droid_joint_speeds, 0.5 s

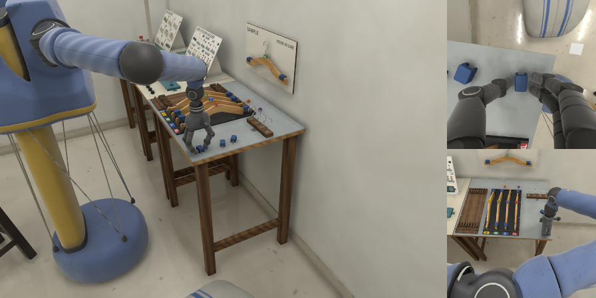R joints 107 69 -128 125 -69 -7 -43, 543 -443 844, -1 0 -100, -99 -11 1, 31, tips 0 -28 177, 15 26 178, -15 26 178. Torso joints 711. Base. Camera 152 -1672 1651, 32 78 -54, 91 -40 -4

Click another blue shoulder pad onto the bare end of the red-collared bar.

[0.00, 0.00, 0.00, 0.00, 0.00, 0.00, 0.00, 0.89, 0.000, 0.016, 0.000, 0.000, -0.012, 0.000, 0.000, -0.019, 0.000, 0.000, 0.000, 0.000, 0.000]
